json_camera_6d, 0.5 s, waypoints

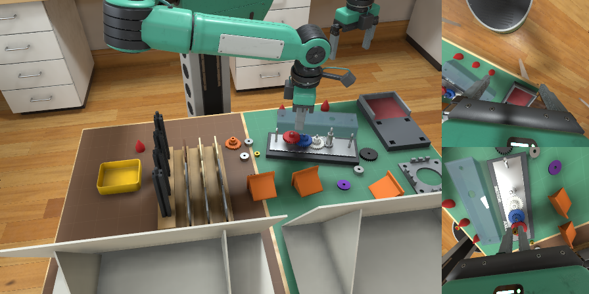R 195 -61 911, 4 73 69, -17 68 -71, 13. L 363 -276 1034, 4 73 68, 90 -32 29, 110. Camera 673, -5 -73 -68
{"right": {"position": [0.195, -0.061, 0.911], "rotation": [0.985, 0.091, -0.148, -0.171, 0.682, -0.711], "gripper": 0.013}, "left": {"position": [0.363, -0.276, 1.034], "rotation": [-0.430, -0.604, 0.671, 0.902, -0.324, 0.287], "gripper": 0.110}}

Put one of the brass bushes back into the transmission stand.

{"right": {"position": [0.211, -0.045, 0.912], "rotation": [0.984, 0.085, -0.154, -0.171, 0.678, -0.715], "gripper": 0.000}, "left": {"position": [0.363, -0.277, 1.034], "rotation": [-0.430, -0.603, 0.672, 0.902, -0.325, 0.286], "gripper": 0.110}}
